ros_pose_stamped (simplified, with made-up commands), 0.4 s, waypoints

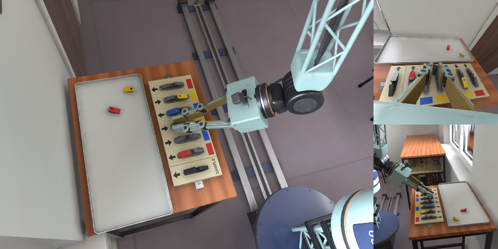R 567 -466 74, 78 -19 -60, -22 -97 2, 15. Base. Camera 729 -169 805, -22 -36 -91, -96 26 13
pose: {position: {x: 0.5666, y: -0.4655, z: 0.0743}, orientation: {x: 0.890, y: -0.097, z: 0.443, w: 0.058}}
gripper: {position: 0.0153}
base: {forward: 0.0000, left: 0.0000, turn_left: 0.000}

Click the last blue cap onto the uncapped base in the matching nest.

pose: {position: {x: 0.5227, y: -0.4338, z: 0.0648}, orientation: {x: 0.898, y: -0.005, z: 0.439, w: 0.000}}
gripper: {position: 0.0000}
base: {forward: 0.0000, left: -0.0002, turn_left: 0.000}
